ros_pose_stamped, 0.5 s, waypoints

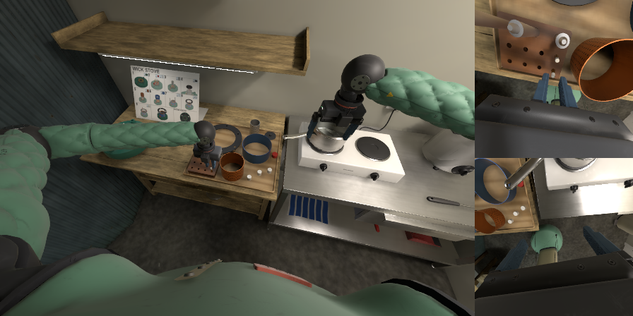R 586 -260 1124, 0 0 -100, 0 -100 0, 110. L 591 170 886, 0 0 -100, -14 -99 0, 21. Base. Camera 137 6 1557, 60 5 -80, 9 -100 0
right_pose: {position: {x: 0.5864, y: -0.2598, z: 1.1242}, orientation: {x: -1.000, y: 0.000, z: 0.001, w: 0.000}}
right_gripper: {position: 0.1100}
left_pose: {position: {x: 0.5908, y: 0.1704, z: 0.8857}, orientation: {x: 0.998, y: -0.069, z: 0.002, w: 0.001}}
left_gripper: {position: 0.0208}
base: {forward: 0.0000, left: 0.0000, turn_left: 0.000}

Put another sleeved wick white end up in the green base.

right_pose: {position: {x: 0.5862, y: -0.2598, z: 1.1243}, orientation: {x: -1.000, y: 0.000, z: 0.001, w: 0.000}}
left_pose: {position: {x: 0.5902, y: 0.1712, z: 0.8575}, orientation: {x: 0.998, y: -0.069, z: 0.003, w: 0.001}}
